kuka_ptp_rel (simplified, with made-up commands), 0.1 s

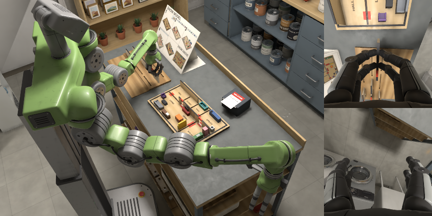R joints 26 52 36 20 128 138 61, 624 -465 299, 0 0 -100, 77 64 0, 126, tips 18 -74 147, 18 74 147, -18 74 147, -18 -74 147. L joints 44 -12 75 40 46 -129 19, 397 502 140, 0 1 -100, -96 -28 0, 1, tips 18 8 146, 18 -9 146, -18 -9 146, -18 7 146. Torso joints 799. Base. Camera 244 -926 1353, 8 68 -73, 97 -21 -10

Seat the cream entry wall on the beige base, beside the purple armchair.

R: PTP_REL {A1 0.01, A2 -0.03, A3 0.05, A4 0.00, A5 -0.02, A6 0.03, A7 -0.03}
L: PTP_REL {A1 -3.50, A2 -0.94, A3 1.09, A4 -0.31, A5 -0.21, A6 0.30, A7 3.30}
L: GRIP(0.0)
